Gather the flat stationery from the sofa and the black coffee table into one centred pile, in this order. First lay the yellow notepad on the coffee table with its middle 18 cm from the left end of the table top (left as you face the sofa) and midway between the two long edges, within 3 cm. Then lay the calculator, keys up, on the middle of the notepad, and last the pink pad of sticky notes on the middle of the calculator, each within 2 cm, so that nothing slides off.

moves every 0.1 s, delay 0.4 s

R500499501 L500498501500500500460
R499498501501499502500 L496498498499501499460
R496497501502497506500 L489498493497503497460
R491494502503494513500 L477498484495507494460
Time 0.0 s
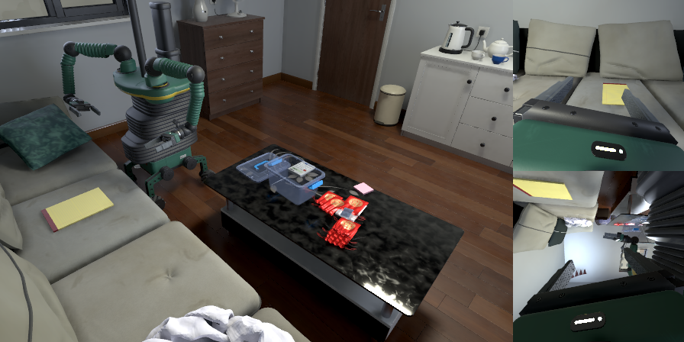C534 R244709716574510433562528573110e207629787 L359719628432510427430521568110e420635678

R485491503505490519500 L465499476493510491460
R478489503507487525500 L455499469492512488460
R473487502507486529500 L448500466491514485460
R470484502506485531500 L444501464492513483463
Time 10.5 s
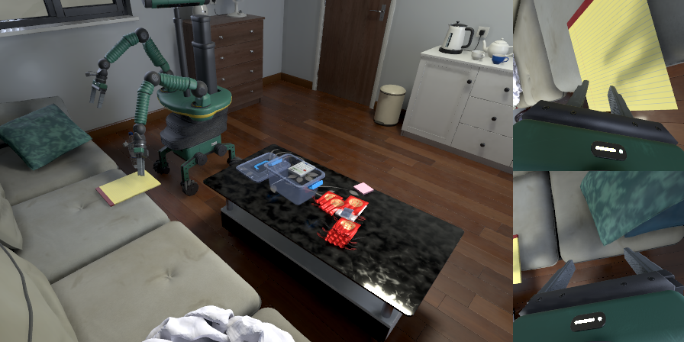C534 R234712757468589468429500571110e310615824 L334770639508578438490562577045e343658733

L503498502500500500507e515490483
L516499513496499499500e507492496
L529499523492499499500e501492505
L528503523489504499500e501498501
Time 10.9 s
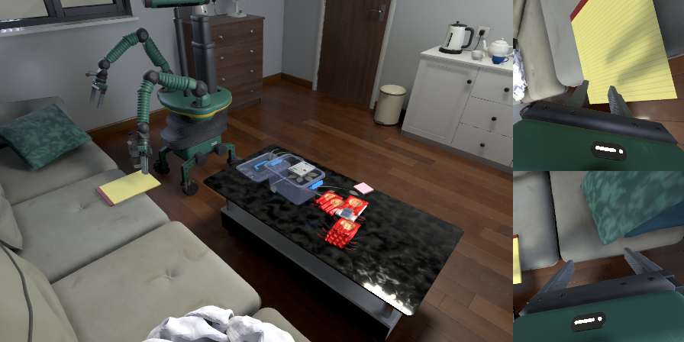C534 R234712757468589468429500571110e310615824 L338770642510575435488566574045e343657735

L519507516487510500500
L508513508486518501500
L499516502485524503500
L494518500484527503500
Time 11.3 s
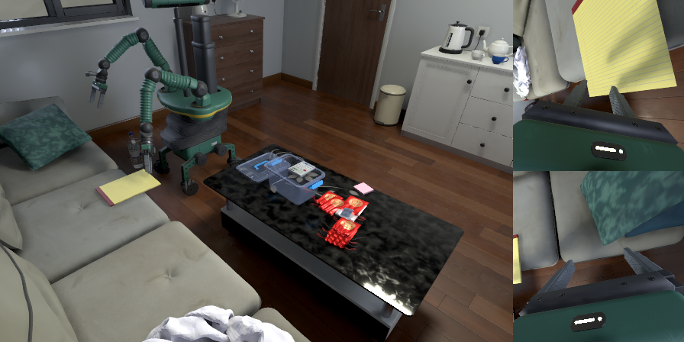C534 R234712757468589468429500571110e310615824 L344770647512571431489570570052e346653732

L492518499484528503500
L490514496484527504500e499561483
L486509493483526506500e503563486
L482505490482525509500e509561487
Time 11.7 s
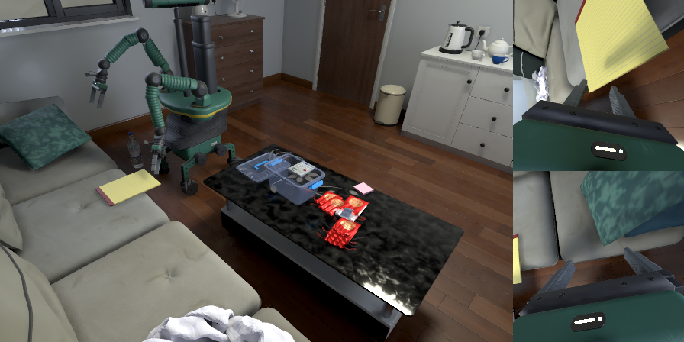C534 R234712757468589468429500571110e310616824 L349774651493556417502583556052e347660725

L479501487483524511500e515558488
L479499486484520511500
L481498487485516510500
L486498490489511507500
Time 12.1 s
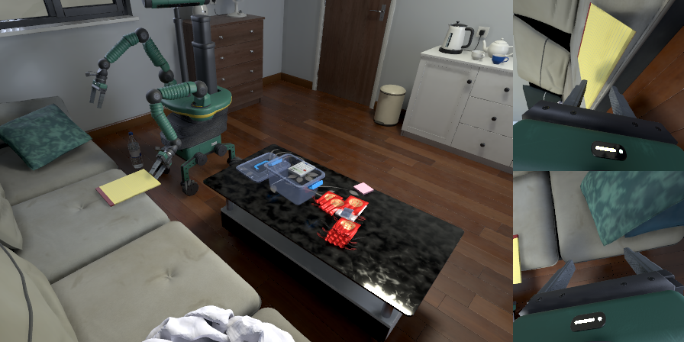C534 R234712757468589468429500571110e310616824 L344781650458534416514594531052e347684718

L491497493493506505500
L496497495496503503500
hold
hold
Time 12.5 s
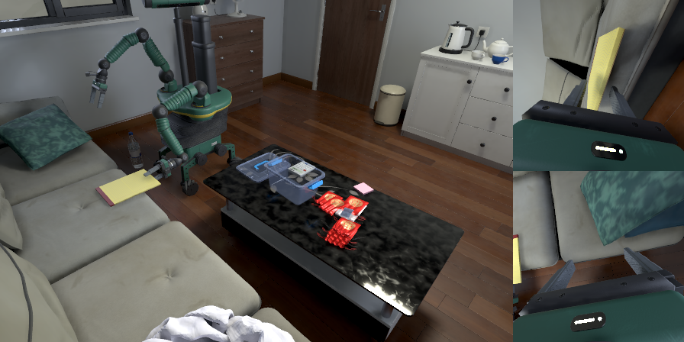C534 R234712757468589468429500571110e310615824 L335782645431508428504600507052e354706713

L500498500
hold
hold
hold
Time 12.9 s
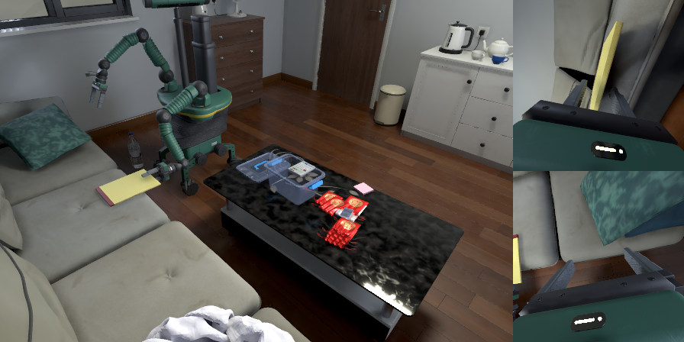C534 R234712757468589468429500571110e310615824 L333782643427500432499600500052e357711713

hold
hold
L500499501500500500460
L500499501500500500460
L500498500500500500460
L500498500500500500471
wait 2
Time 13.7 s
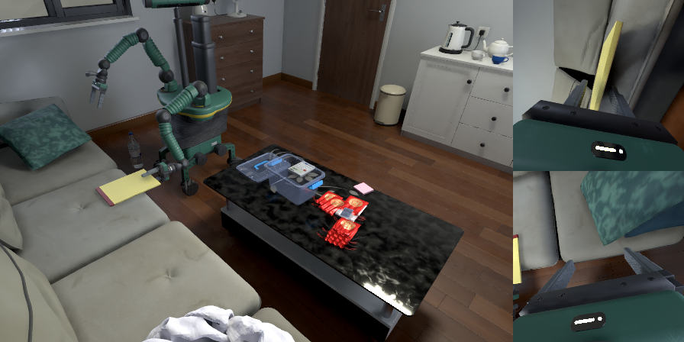C534 R234712757468589468429500571110e310615824 L333781643427500432500600500043e357711713

L500498501
L500494501
L500488501
L498479502499500501500
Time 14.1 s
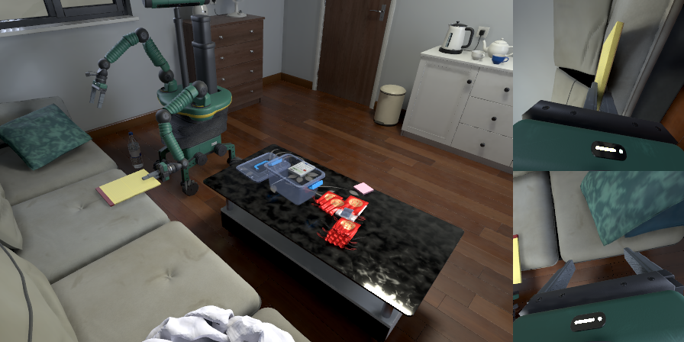C534 R234712757468589468429500571110e310615824 L333781643427500432500600500008e357711713

L493471506497500503500
L487465513
L482463520e480471513
L476463527498500502500e477469519
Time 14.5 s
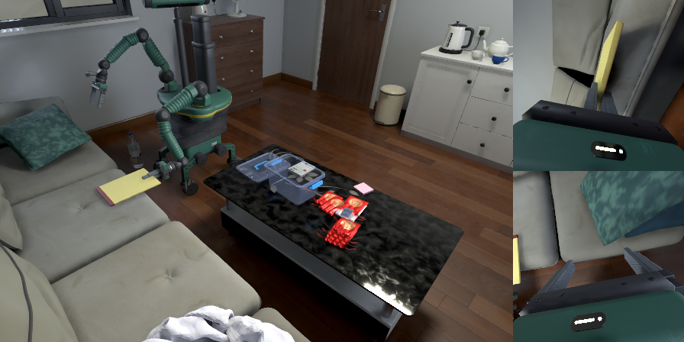C534 R234712757468589468429500571110e310615824 L333780643427502432501600501008e356709713

L472463531e479469521
Re499500499 L470463532498500502500e481466523
L470463532
L470463533498500502500
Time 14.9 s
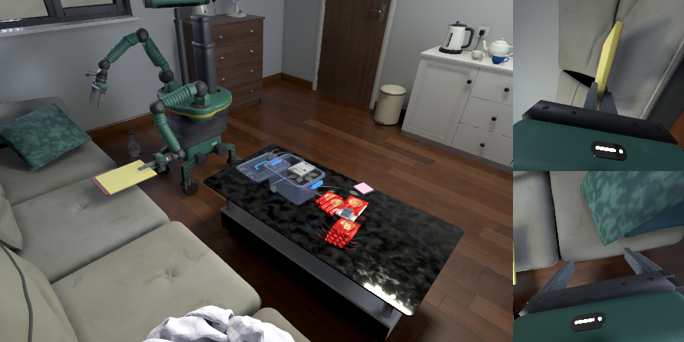C534 R234712757468589468429500571110e310615824 L327766649427500431500600500008e350697715

L471463532
L471464532
L471464532e495466529
L471464533498500501500
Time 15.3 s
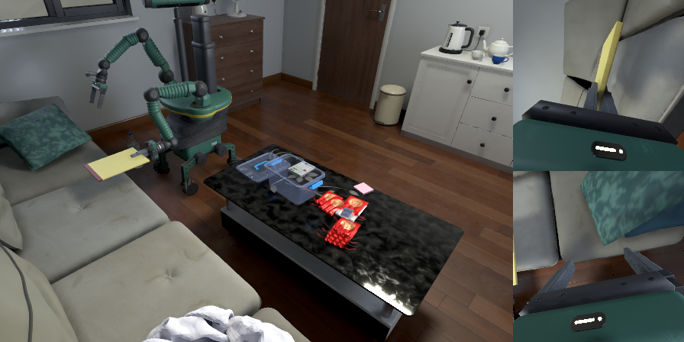C534 R234712757468589468429500571110e310615824 L315752663428500430500600500008e341681725

L471463532
L471463532
L473465531e510471516
L475468529e512475510
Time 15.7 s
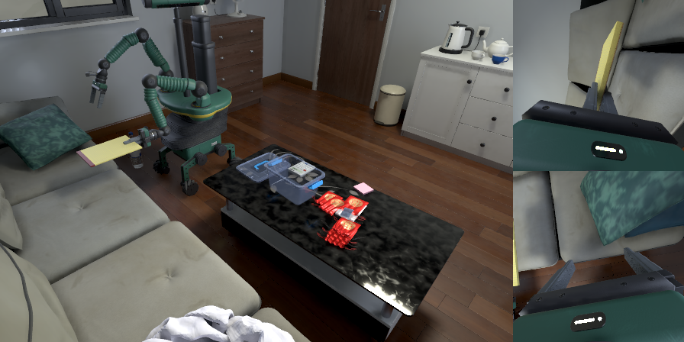C534 R234712757468589468429500571110e310615824 L302738676429500430500600500008e338664737

L479472524499500502500e511481506
L485479517e507489503
L491486510e504496498
hold
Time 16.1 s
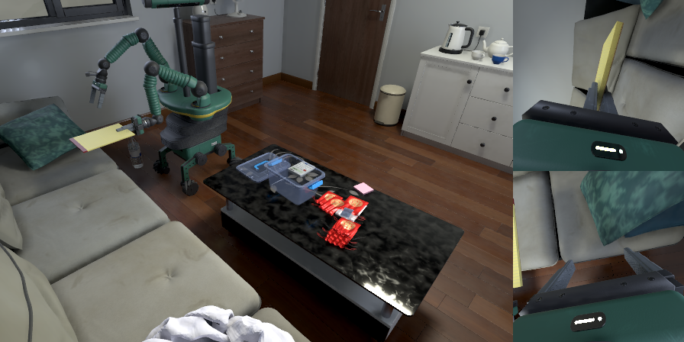C534 R234712757468589468429500571110e310615824 L290724690429500429500600499008e342648748

L500496501
hold
L501497500498500502500
hold
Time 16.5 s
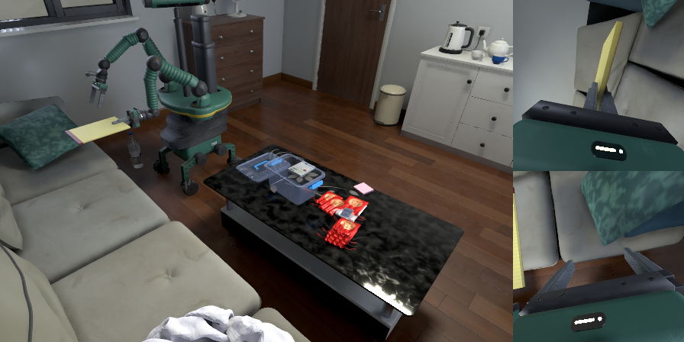C534 R234712757468589468429500571110e310615824 L284717696429499429500600499008e346641750

hold
hold
Le502502489
Le505502481
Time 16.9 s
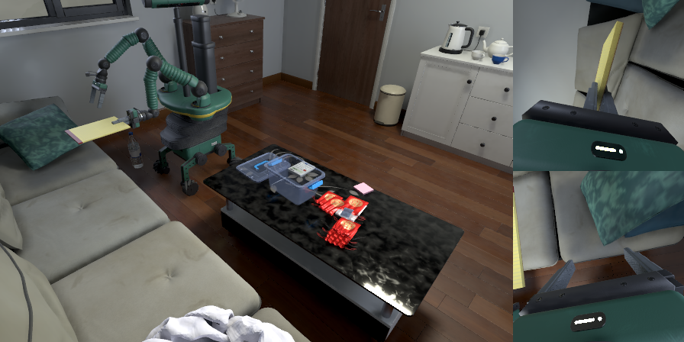C534 R234712757468589468429500571110e310615824 L284717696429498429499600499008e346641750

L501497500e505501483
hold
hold
hold
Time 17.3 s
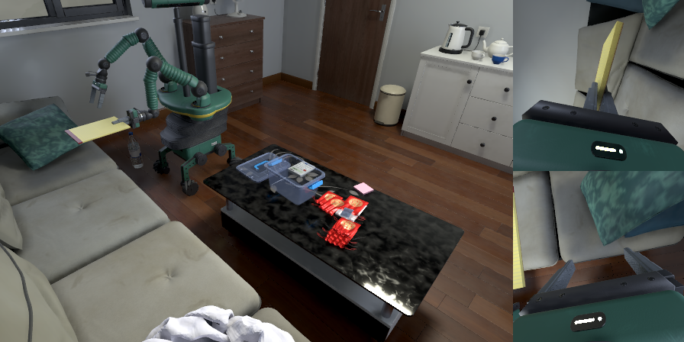C534 R234712757468589468429500571110e310615824 L284717696429498429499600499008e346641748

hold
B498501500
L501497500498500502500 B493504500
B488507500
B482510500
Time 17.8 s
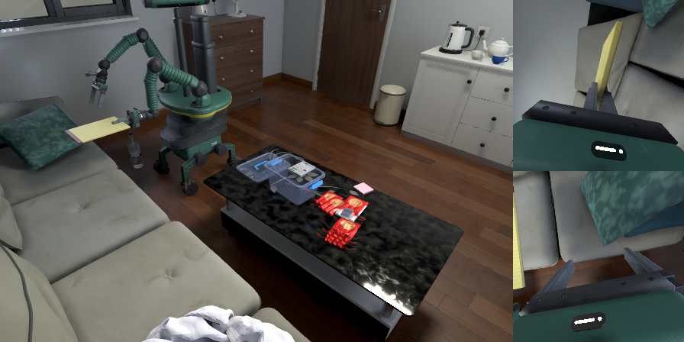C534 R234712757468589468429500571110e310615824 L284717696429499429499600499008e348641744

B476514501
B470517501
B465520500
B461522500
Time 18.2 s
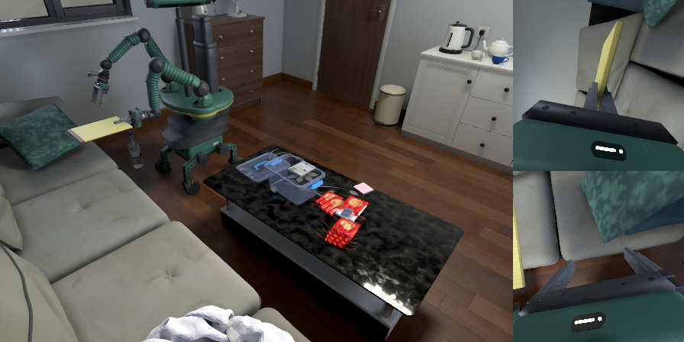C534 R238712758468589468429500571110e313615825 L288717697429497429499600498008e351642745

B457525501
B452527501
B448529501
B446531501
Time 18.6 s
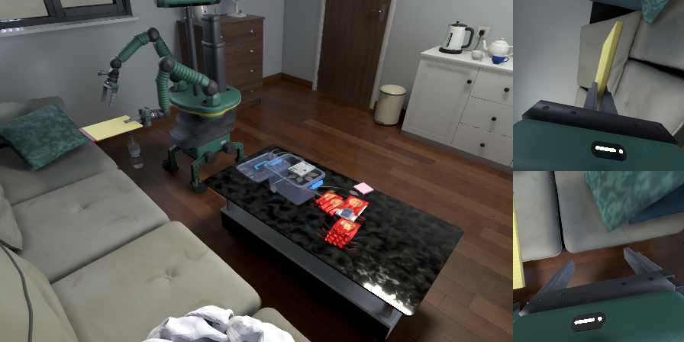C534 R253712762468589468429500571110e327615828 L304717701429498429499600498008e365642748

B443533501
B441534501
B439535501
B438535501
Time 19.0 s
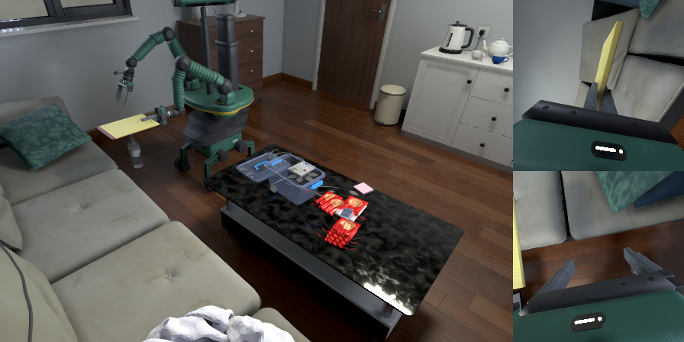C534 R278712768468589468429500570110e350615835 L328717708430498429499600498008e388642755

B438535501
B438535501
B438535500
B440535500
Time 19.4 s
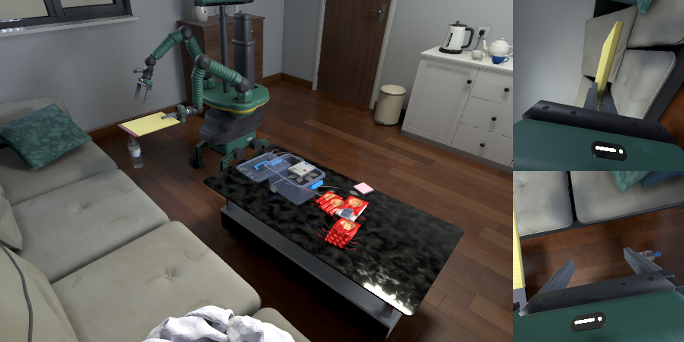C534 R307712776468589468429500570110e379615842 L358717715430498429499600498008e417642762

B442534501
B444532501
B446530501
L500497501 B450529501
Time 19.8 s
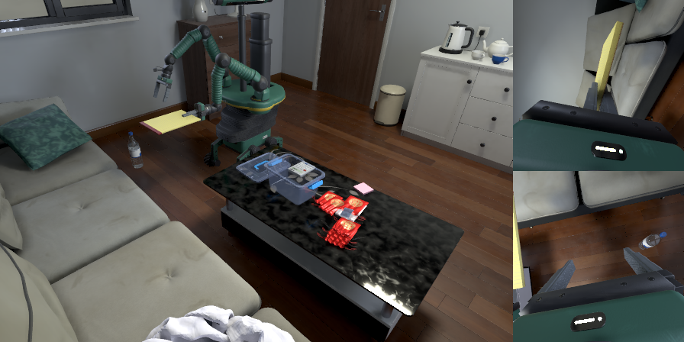C534 R337712785468589468429500570110e409615851 L388717724430498429499600498008e447642771

B454527501
B458524501
B462521500
B467519500
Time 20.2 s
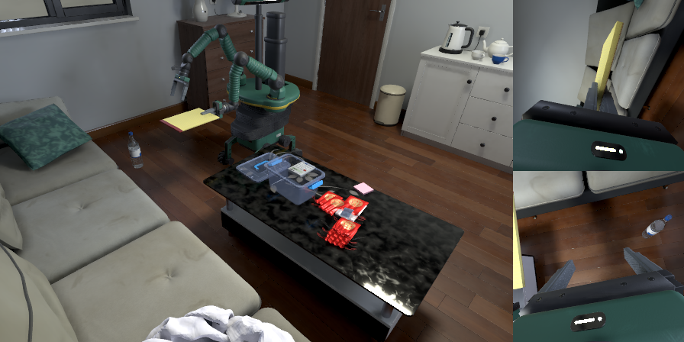C534 R365712792468589468428500570110e436615858 L415717731430497429499600498008e475642779

B472516501
B478512501
B484509500
B490506500
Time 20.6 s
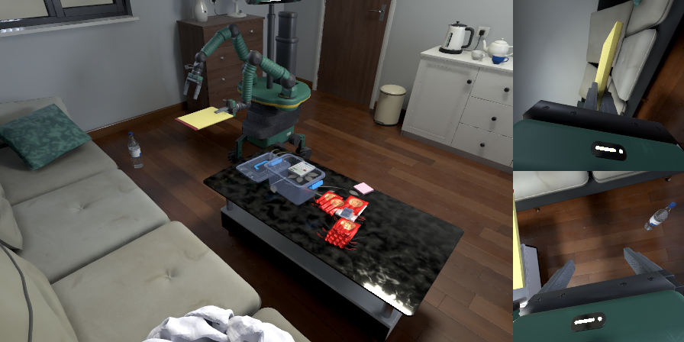C534 R385711797468589468428500570110e457615864 L436717737430497429498600498008e496642785

B495503500
B499502500
B500504500
B499508500
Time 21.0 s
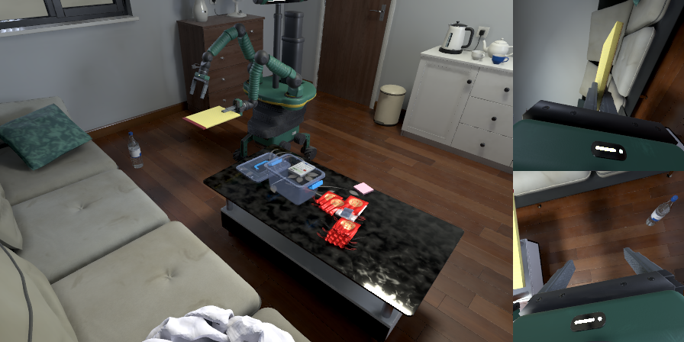C534 R394711799468589467428500570110e469615867 L445717739430497428498600498008e508642788

B497513500
B496517500
B496520500
B496523500
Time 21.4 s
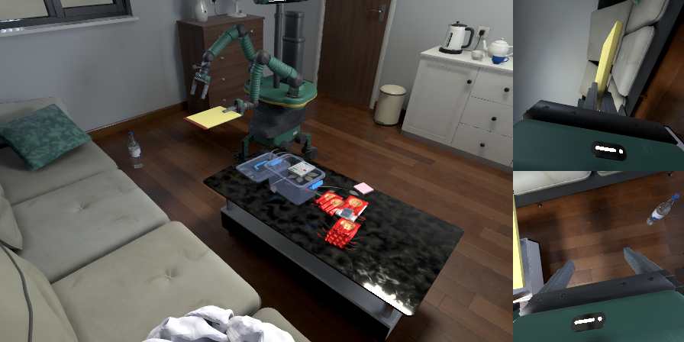C534 R396712799469589467428500570110e470615867 L446717739430498428499600498008e509642788

B495527500
B494530499
B493534499
B493537500
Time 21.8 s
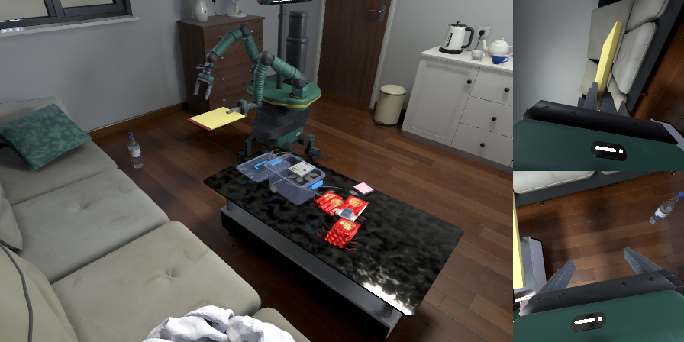C534 R403712795469589467428500569110e477615864 L454717735430498428499600498008e516642784

B492540500
B491543500
B491547500
B490550500
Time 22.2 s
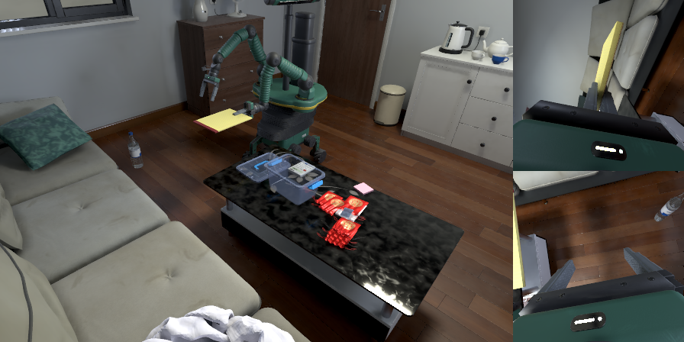C534 R415712788469589467428500570110e488615856 L465717727430498428499600498008e527642777

B490553500
B489555500
B489557499
B488559499
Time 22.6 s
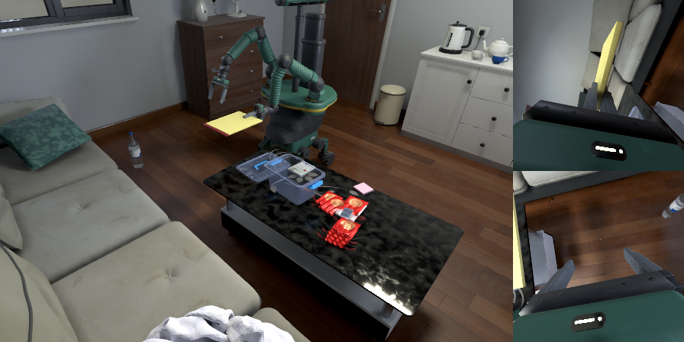C534 R431712777469589467428500570110e504615846 L482717717430498428499600498008e543642766

B488562500
B487564500
B487566500
B487567500
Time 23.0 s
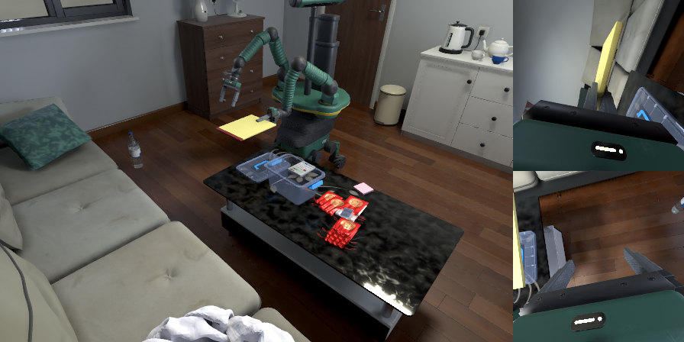C534 R452712763469589468428500570110e525615833 L503717703430498429499600498008e563642753

B487569500
B486570499
B486571499
B486572500
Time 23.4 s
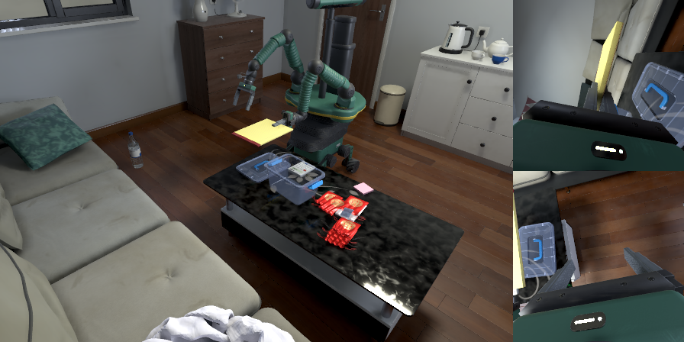C534 R477712747469589467428500570110e549615817 L527717687430498429499600498008e587642737

B485573500
B485573500
B486573500
B486574499
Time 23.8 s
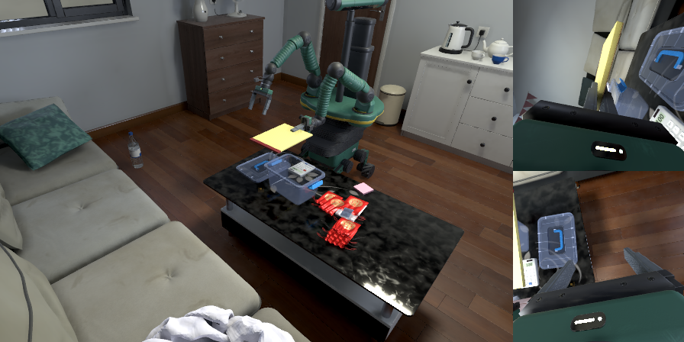C534 R500712732468589468428500570110e575615800 L550717672430498429499600498008e613642720

B485574499
B485574500
B486573500
B486572500
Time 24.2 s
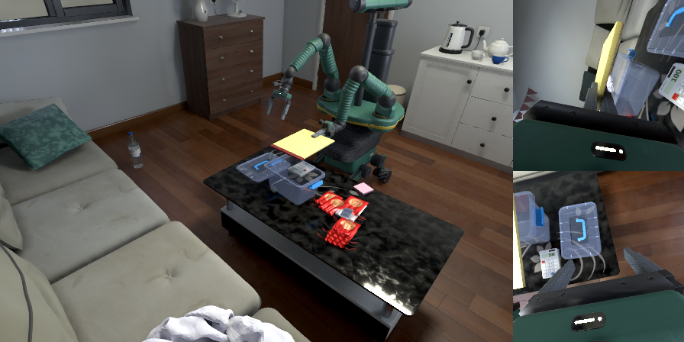C534 R527712714468589468428500570110e602615782 L578717654430497429499600498008e641642702

B486571500
B486570500
B486569499
B487568499
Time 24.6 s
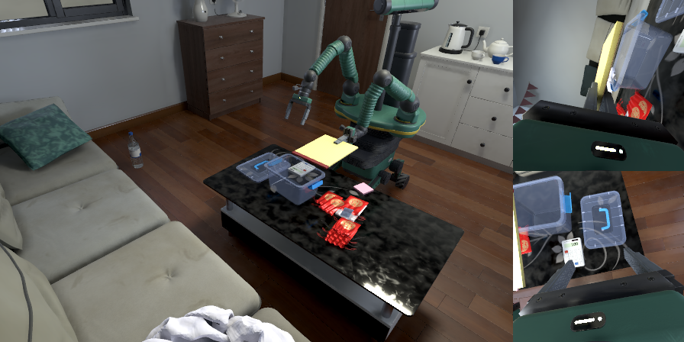C534 R558712694468589468429500570110e630615764 L609717634430498429499600498008e669642684

B487566500
B487564500
B488562500
B488561500
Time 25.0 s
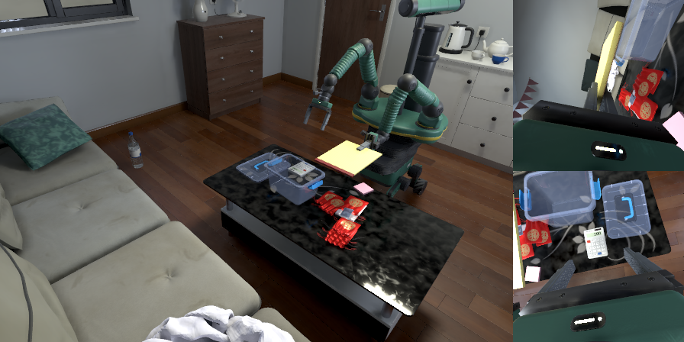C534 R585712677468589468429500570110e657615747 L635717617430498429499600498008e695642667

B488558500
B489555499
B490553499
B490551500
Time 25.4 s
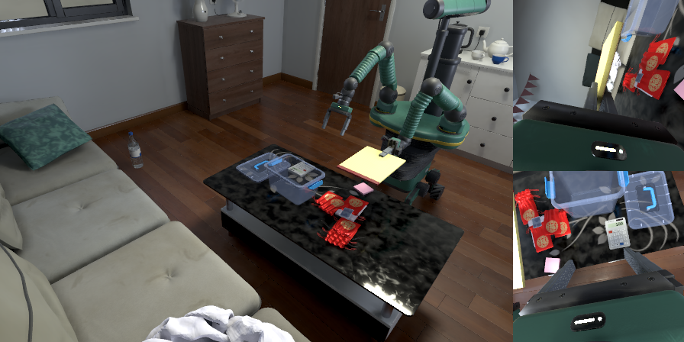C534 R606712663468589468429500570110e681615731 L656717603430497429499600498008e719642651

B491547500
B491544500
B492541500
B492538500
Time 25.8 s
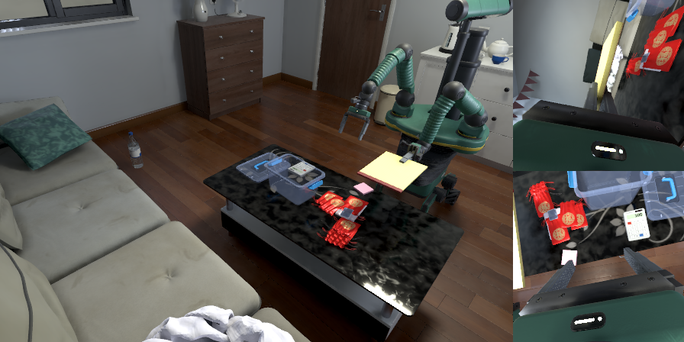C534 R629712648468589468429500570110e702615717 L680717587430498429499600498008e740642637

B493535500
B494532500
B495528500
B495524500
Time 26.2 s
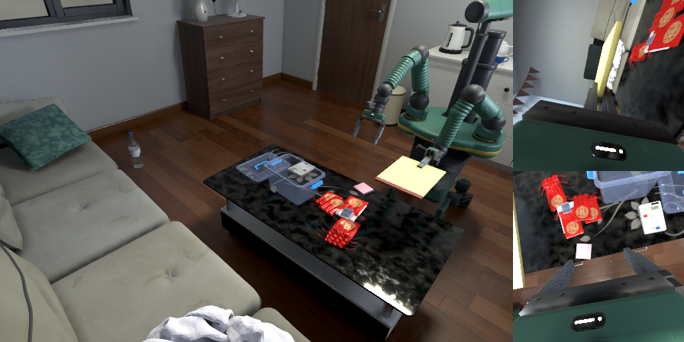C534 R646712637468589468429500570110e719615706 L696717577430498429498600498008e757642626

B496520500
B497517500
B497513500
B498509500
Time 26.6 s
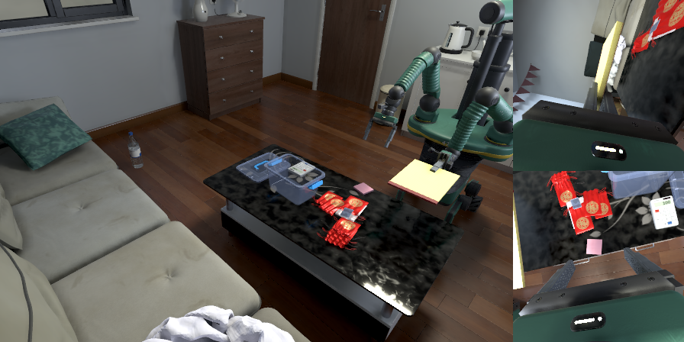C534 R657712629468589468429500570110e731615698 L707717569430498429498600498008e769642618

B499506500
hold
hold
hold
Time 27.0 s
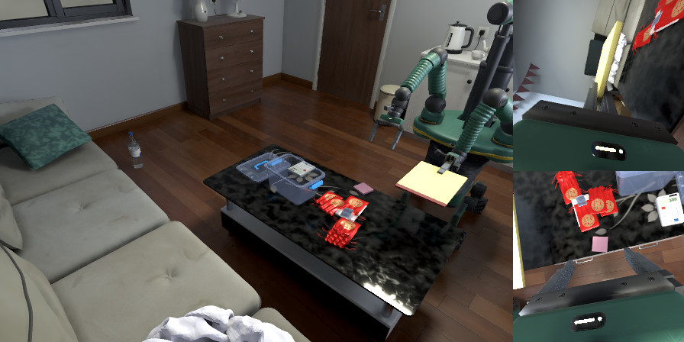C534 R663712626468589468429500570110e738615693 L713717565430498429498600498008e776642614

L500506501
L501517500
L501532499
L501544499500500500500
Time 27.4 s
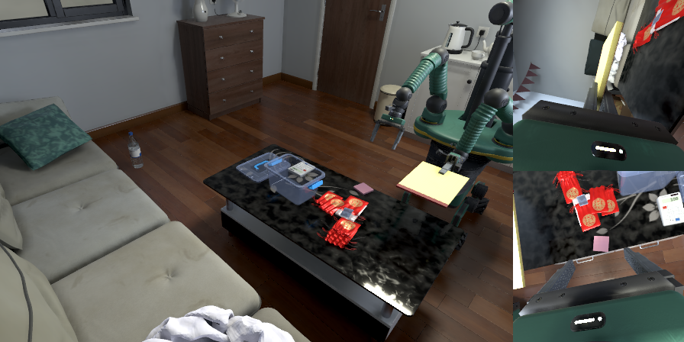C534 R664712625468589468429500570110e739615693 L714717565430498429499600498008e777642613

L501552499
L501555498
L501555498500499500500e485554497
L501554499
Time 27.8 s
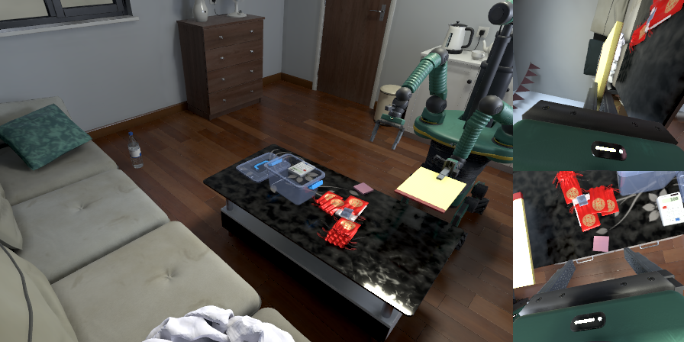C534 R664712625468589468429500570110e739615693 L714728565430497429498600497008e773650611

L501547501
L501540500
L501529500
L501520500
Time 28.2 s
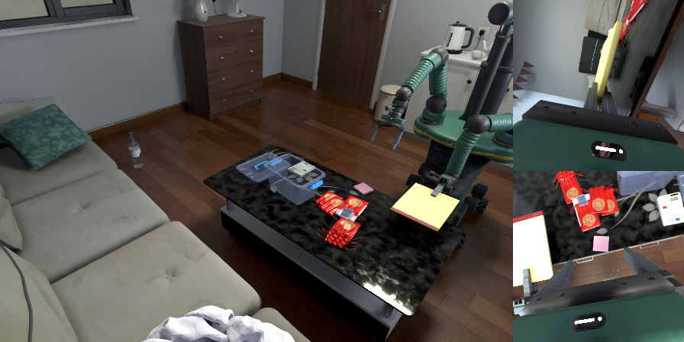C534 R664712625468589468429500570110e739615693 L714752564430498428499600499008e765672608

L501510500
L500504500
hold
hold
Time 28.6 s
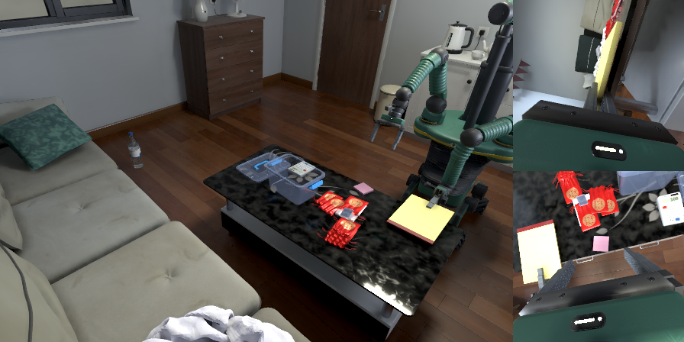C534 R664712625468589468429500570110e739615693 L714769564430499428499600499008e764690607

hold
L501498500500500499514
hold
hold
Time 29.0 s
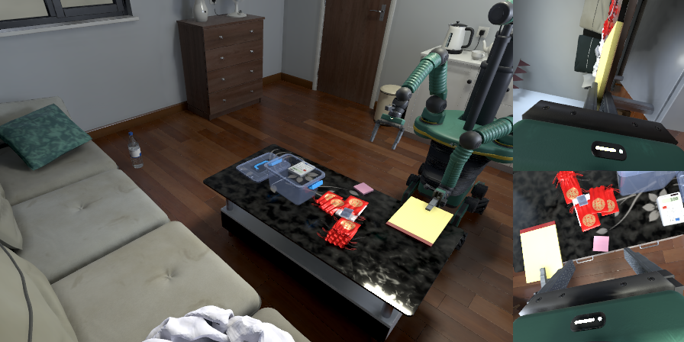C534 R664712625468589468429500570110e739615693 L714771564430499428499600499008e764694607

hold
hold
hold
R499500503 L502499502501500499528
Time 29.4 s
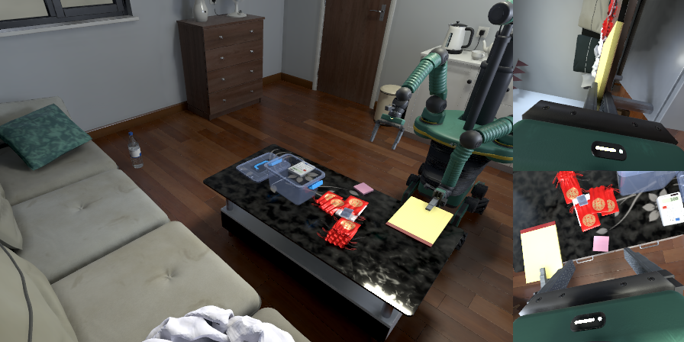C534 R664712625468589468429500570110e739615693 L714771564430500428500600500008e764693607

R495504509 L505499505503500497500
R488510518 L509499509507500493500
R481516529500501500500 L515498515512500489500
R477521537 L519495518517500485500e505445498
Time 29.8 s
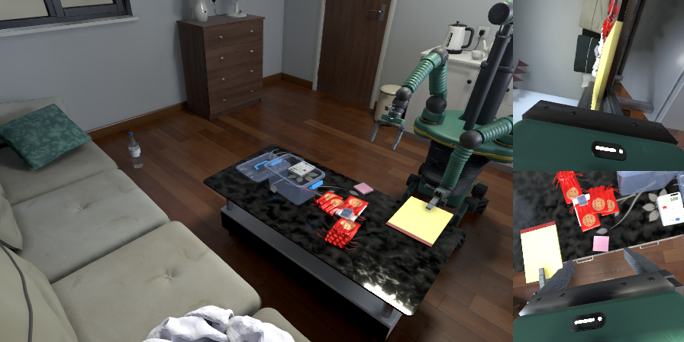C534 R664712625468589468429500570110e739615693 L714771564430500428500600499029e764693607

R474522540500501501500 L519489519520500481500
R473523541500501501500 L514481514521500479491
R473523541500502501500 L508474506521500479500
R472523542 L498475495519500480483
